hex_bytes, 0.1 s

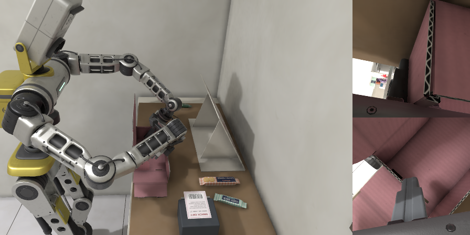R -55 713 864, -41 85 34, 52 -10 85, 0. L -98 775 1085, -59 81 -5, 9 0 -100, 9. Base. Camera 808, 3 52 85, 100 -6 0

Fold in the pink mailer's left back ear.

7BA8057B58377C85C4FFF800800800800800800EC6800800800
